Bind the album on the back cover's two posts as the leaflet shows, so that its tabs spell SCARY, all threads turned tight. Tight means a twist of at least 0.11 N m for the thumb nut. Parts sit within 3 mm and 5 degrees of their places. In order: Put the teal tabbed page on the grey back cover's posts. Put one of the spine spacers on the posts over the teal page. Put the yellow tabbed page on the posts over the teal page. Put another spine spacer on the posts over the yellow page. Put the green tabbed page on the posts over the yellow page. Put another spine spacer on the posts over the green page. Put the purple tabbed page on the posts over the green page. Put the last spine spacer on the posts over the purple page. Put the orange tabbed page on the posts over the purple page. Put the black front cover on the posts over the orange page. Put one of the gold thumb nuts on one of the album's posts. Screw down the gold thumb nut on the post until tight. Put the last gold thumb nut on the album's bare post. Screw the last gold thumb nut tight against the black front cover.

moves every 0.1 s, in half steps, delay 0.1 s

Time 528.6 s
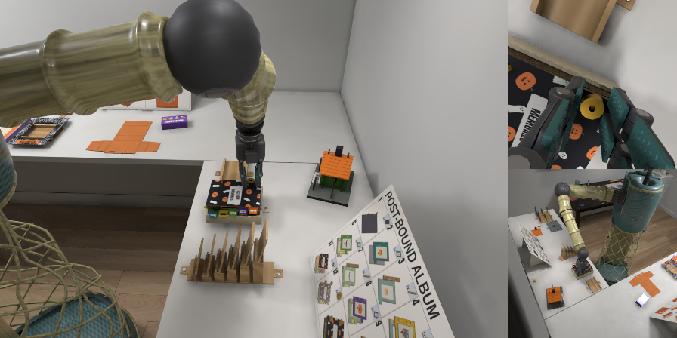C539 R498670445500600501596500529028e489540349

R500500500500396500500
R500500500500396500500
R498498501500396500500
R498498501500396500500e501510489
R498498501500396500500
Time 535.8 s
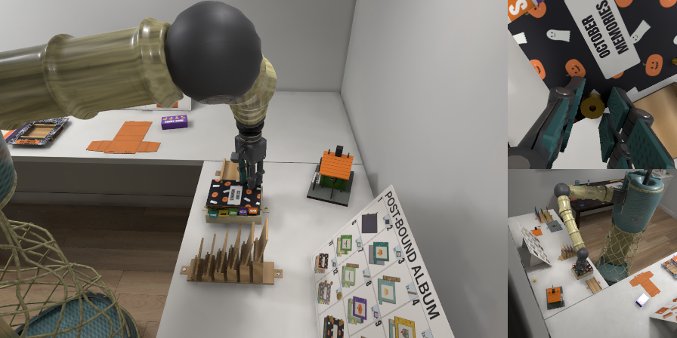C539 R499670445500600501422500563028e489542347

hold
hold
R498498501500544500492
R497498503500586500500
R498498501499604498500
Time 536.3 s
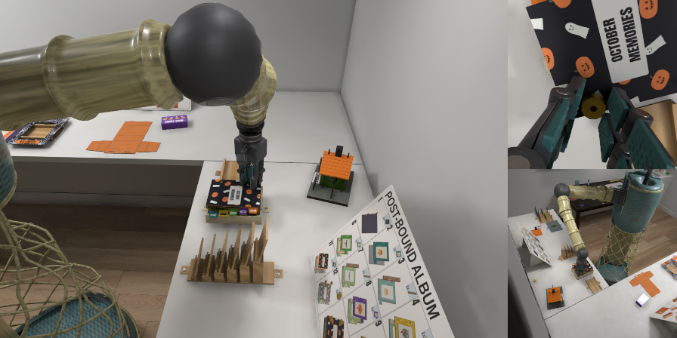C539 R499670445500600501431499573022e489541348

R500498503499604498497e500496506
R500500503500604500500
R498500501500606500500
R501500502500606500500
R498500501500604500500e491452542
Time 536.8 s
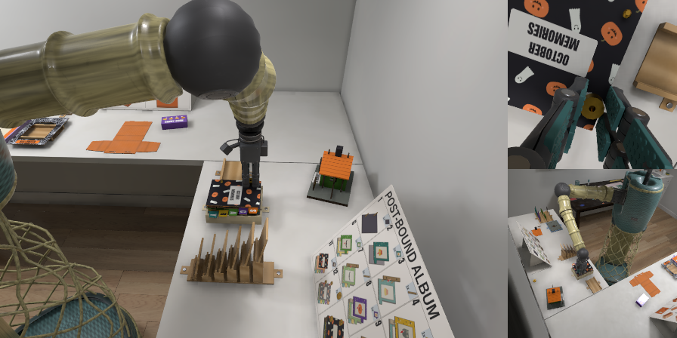C539 R499670445500600500521500598022e489539350

R500498503502604499500e484426564
R500498503499604498500
R500498503499606498500
R501498502500606500500e491470529
R502498499500608500500
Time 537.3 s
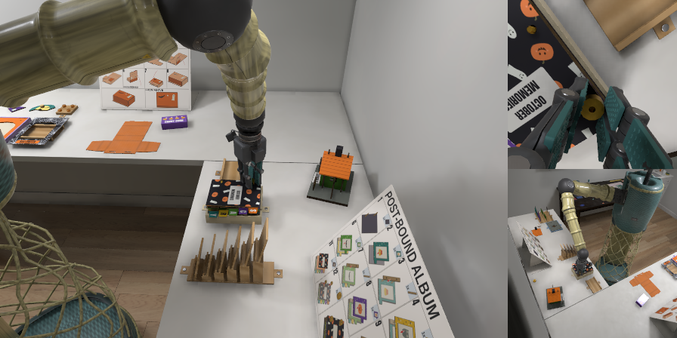C539 R498670445500600500592499538021e486527361

R501498502500608500500
R501498502499610498500
R501498502500610497500
R501498502500610497500
R503498503500612500500
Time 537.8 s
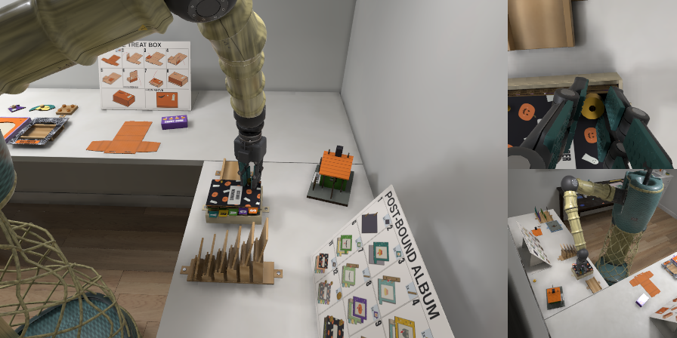C539 R498670445500600501582500443021e483520370

R501500502500612500500e479466552
R501500502499612498500
R501498502499606498500e481472548
R501498502499596498500
R503498500500594500500
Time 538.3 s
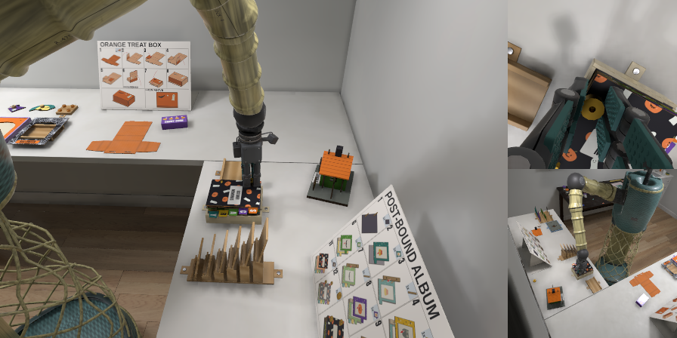C539 R498670445500600501496501400022e479512382

R503498500500604500500
R501500502499614498500
R501498502499620498500
R501498502499598498500
R501498502500512497500e489492520
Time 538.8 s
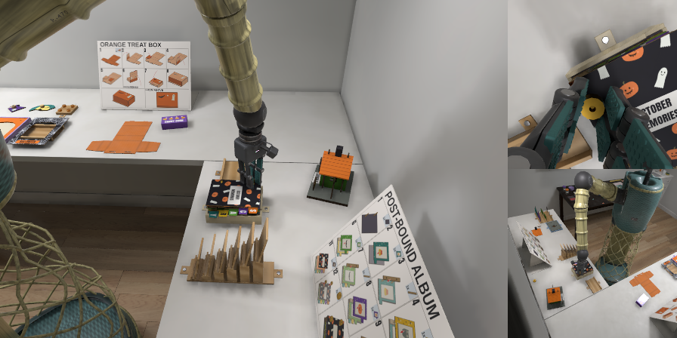C539 R498670445499600501414500449022e472506396

R503500500502426499510
R503500500500386500506
R502502499500378500500e533530432
R498500501500378500500
R497498503500380500500e529534435
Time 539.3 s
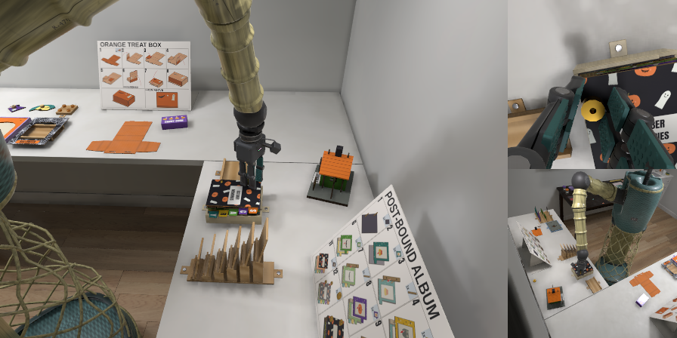C539 R499670445500600501471501404028e478512382

R497500500500384500500
R499502498500386500500
R500500500500388500500
R498500501501390502500e516530457
R496500501501390502500
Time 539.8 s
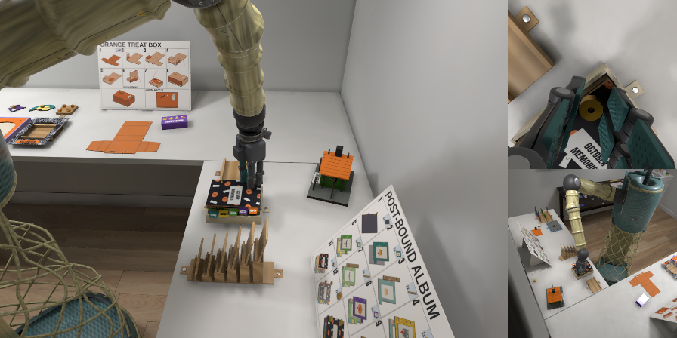C539 R499670445501600500569500428028e484521368

R498498501500390500500
R498500501500392500500
R498502501500396500500
R500500500500396500500
R497498500500396500500
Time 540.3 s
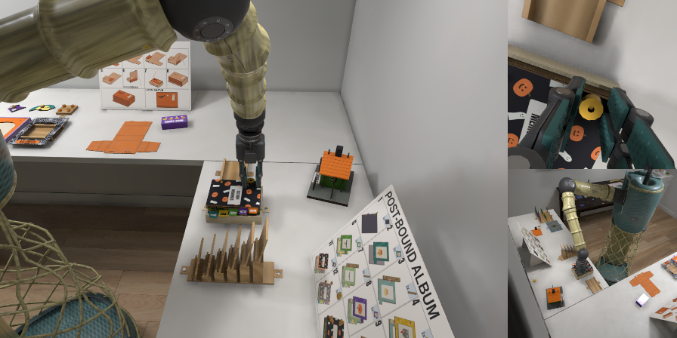C539 R499670445500600501598499519028e487528360

R497500500500396500500
R498500501500396500500e508530472
R501500502500396500500
R500500500500396500500
R498500501500396500500
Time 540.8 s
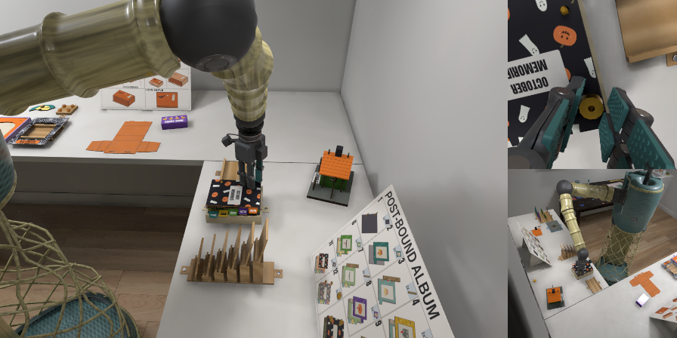C539 R499670445501600501539499592028e488535354

R497500500500396500500
R498498501500396500500
R500500500500396500500
R500500500500396500500
R498500501500400500500e503518485
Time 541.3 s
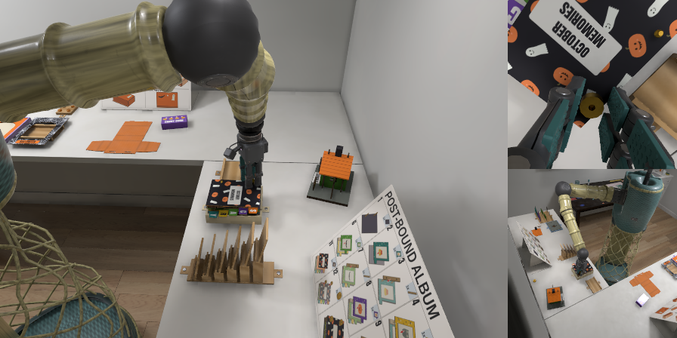C539 R499670445500600501447500585028e489538350

R498500501500432500500
R499500498500470500500e502514490
hold
hold
R498498501500544500492
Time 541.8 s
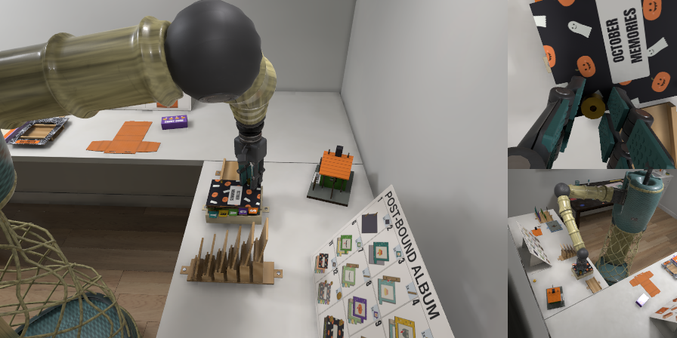C539 R499670445500600501417500556028e489541348

R498498501500588500500
R498498501500604500500
R498498501500604500496e496478520
R500498503500604500500
R498498501500604500500
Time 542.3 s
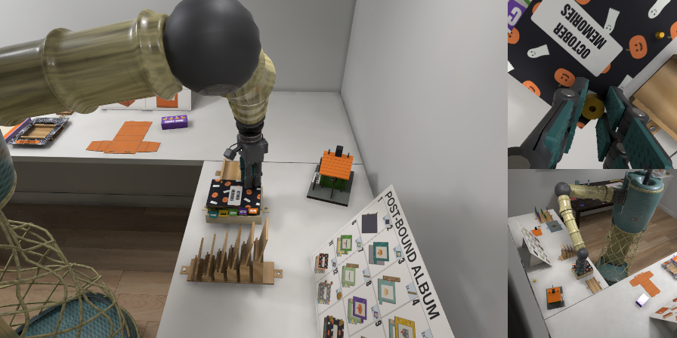C539 R499670445500600501482499598021e489537351

R498498501500604500500
R498498501500604500500
R500498503500604500500
R500498503500604500500
R500498503500604500500
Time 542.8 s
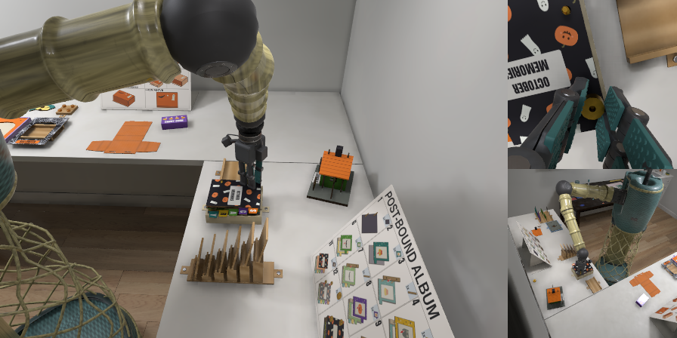C539 R499670445500600501571499571021e488533355

R500498503500604500500e496480522
R500498503500604500500
R500498503500606500500
R500498503500606500500
R500498503499604498500
